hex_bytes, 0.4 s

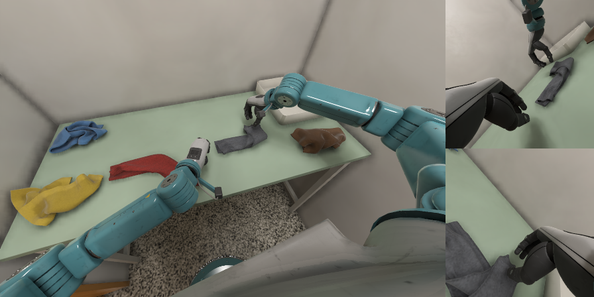R 118 438 487, -2 100 4, -45 -4 89, 30, tips 15 25 124, 21 69 125, 4 69 125. L -60 447 324, 5 87 50, -10 50 -86, 8, tips 15 -35 124, 21 -58 125, 4 -58 125. Base. Head -22 52. Camera 1304, 0 79 61, 100 0 0

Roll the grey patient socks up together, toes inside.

80C8207E486E8007FCB06800800800800800800800800800800800800800800800EC2800800800800800800800800800800800800800800
